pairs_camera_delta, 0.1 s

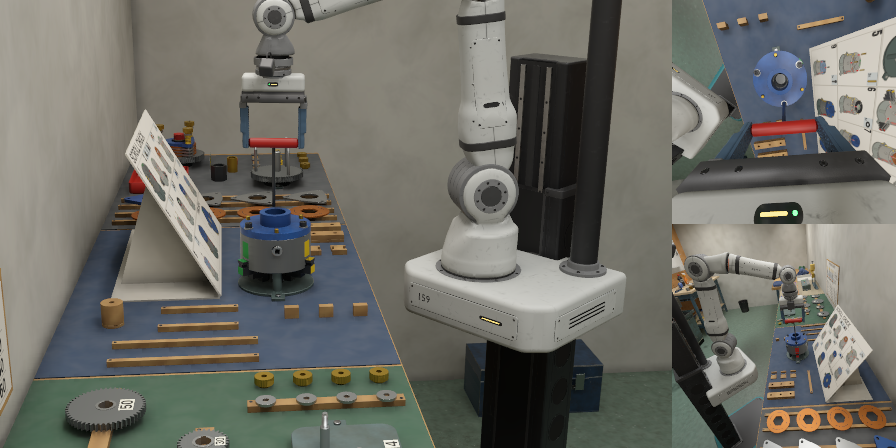R -113 -151 1695, -2 96 28, -100 -1 -3, 89. Base. Camera 611, 1 -96 -29

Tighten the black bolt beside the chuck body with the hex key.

position x=+0 y=+0 z=+0 rotation rx=+0.0 ry=-1.9 rz=-0.6 grip=-10 | base forward=+0 left=+0 turn_left=+0.0
